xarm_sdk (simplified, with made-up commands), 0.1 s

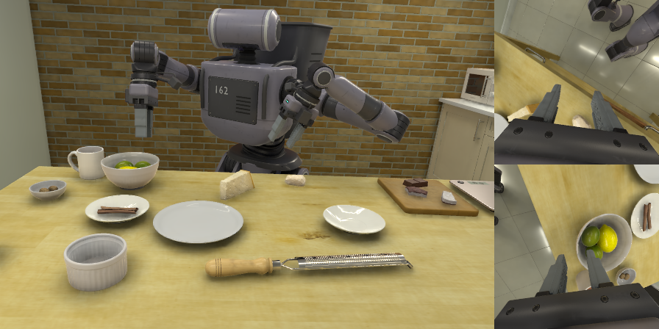R 576 34 120, 19 15 -97, 82 52 24, 36. L 299 300 99, 17 -40 -90, -77 52 -38, 54. Camera 1197 787 362, -79 -53 -32, -57 82 5
right.set_servo_cartesian([576.0, 34.3, 120.2, 165.9, -1.2, 122.8])
right.set_gripper_position(323)
left.set_servo_cartesian([299.1, 300.4, 99.4, -157.3, -12.6, -129.2])
left.set_gripper_position(488)

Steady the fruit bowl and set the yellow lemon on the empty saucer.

right.set_servo_cartesian([583.8, 35.5, 118.1, 165.2, -1.5, 120.3])
left.set_servo_cartesian([299.2, 299.5, 98.4, -156.7, -13.6, -127.3])
